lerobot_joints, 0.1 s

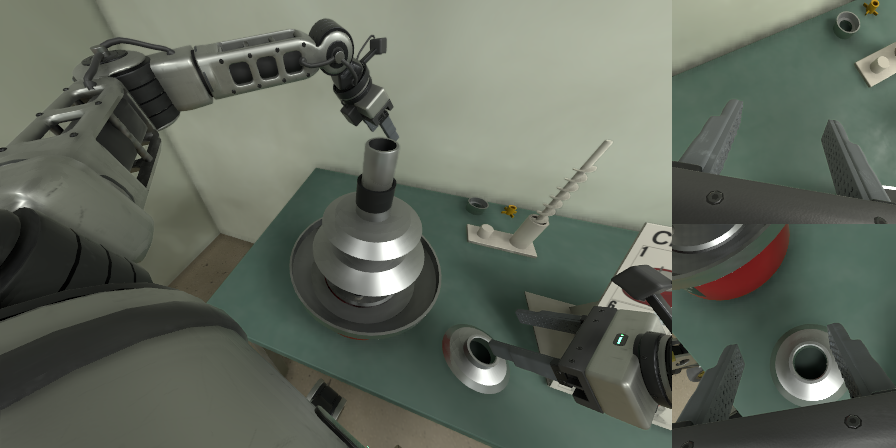R joints 83 65 -96 134 -100 43 0, 352 -98 154, 21 60 -77, 94 -34 -1, 67. L joints 101 57 -92 93 -92 57 13, 590 256 281, 59 -27 -76, -42 -91 0, 64. Torso joints 339. Base. Head 35 45. Camera 107 47 494, 58 41 -71, 57 -82 0
{"right_j1.pos": 82.7, "right_j2.pos": 65.4, "right_j3.pos": -96.0, "right_j4.pos": 134.4, "right_j5.pos": -100.3, "right_j6.pos": 43.4, "right_j7.pos": -0.5, "right_grip.pos": 61, "left_j1.pos": 100.9, "left_j2.pos": 57.3, "left_j3.pos": -92.2, "left_j4.pos": 92.7, "left_j5.pos": -92.2, "left_j6.pos": 57.3, "left_j7.pos": 12.7, "left_grip.pos": 58, "t1.pos": 338.9, "forward.pos": 0.0, "left.pos": 0.0, "turn_left.pos": 0.0, "pan.pos": 35.1, "tilt.pos": 45.0}

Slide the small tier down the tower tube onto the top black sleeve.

{"right_j1.pos": 78.6, "right_j2.pos": 68.5, "right_j3.pos": -98.4, "right_j4.pos": 128.3, "right_j5.pos": -92.9, "right_j6.pos": 40.9, "right_j7.pos": -19.5, "right_grip.pos": 61, "left_j1.pos": 100.8, "left_j2.pos": 57.3, "left_j3.pos": -92.2, "left_j4.pos": 92.6, "left_j5.pos": -92.2, "left_j6.pos": 57.3, "left_j7.pos": 12.7, "left_grip.pos": 58, "t1.pos": 339.0, "forward.pos": 0.0, "left.pos": 0.0, "turn_left.pos": 0.0, "pan.pos": 35.0, "tilt.pos": 45.0}
